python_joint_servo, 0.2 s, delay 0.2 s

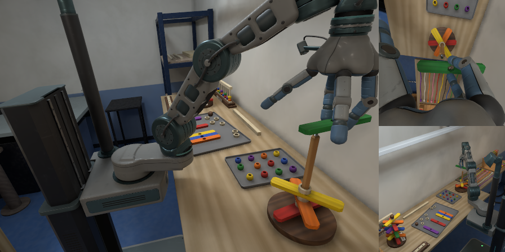R joints 14 28 29 39 -1 113 -3, 525 -311 315, -1 0 -100, 79 -61 -1, 139, tips 0 -126 136, 33 0 164, 0 31 163, -126 0 136. Torso joints 590. Base. Camera 178 -643 498, 14 90 -42, 98 -19 -8
arm.servo_j([0.241, 0.489, 0.498, 0.683, -0.010, 1.965, -0.058])
arm.gripper.move(0.139)
arm.move_thumb(0.000, -0.126, 0.136)
arm.move_index(0.033, 0.000, 0.164)
arm.move_middle(0.000, 0.031, 0.163)
arm.move_ring(-0.126, 0.000, 0.136)
torso.move(0.590)
base.move(0.000, 0.000, 0.000)

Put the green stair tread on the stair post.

arm.servo_j([0.290, 0.438, 0.545, 0.614, -0.006, 1.982, -0.061])
arm.gripper.move(0.124)
arm.move_thumb(0.000, -0.126, 0.135)
arm.move_index(0.027, 0.000, 0.163)
arm.move_middle(0.000, 0.025, 0.161)
base.move(0.000, 0.000, 0.001)
